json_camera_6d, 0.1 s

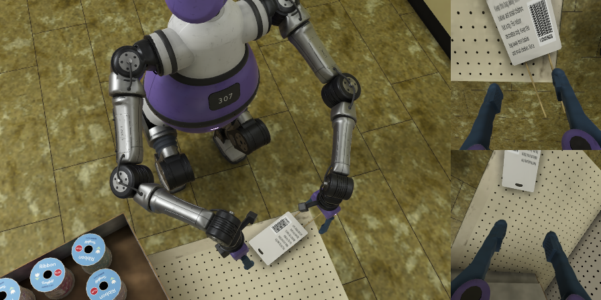R 44 295 1276, 23 49 84, 54 65 -54, 60. L 289 220 1460, -17 55 82, -54 -74 39, 80. Camera 1456, 3 -49 -87
{"right": {"position": [0.044, 0.295, 1.276], "rotation": [0.810, -0.575, 0.114, 0.537, 0.652, -0.535], "gripper": 0.060}, "left": {"position": [0.289, 0.220, 1.460], "rotation": [-0.824, 0.378, -0.423, -0.541, -0.745, 0.390], "gripper": 0.080}}

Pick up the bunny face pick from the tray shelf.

{"right": {"position": [0.043, 0.293, 1.269], "rotation": [0.810, -0.575, 0.114, 0.538, 0.653, -0.533], "gripper": 0.060}, "left": {"position": [0.287, 0.225, 1.468], "rotation": [-0.823, 0.377, -0.425, -0.543, -0.742, 0.394], "gripper": 0.080}}
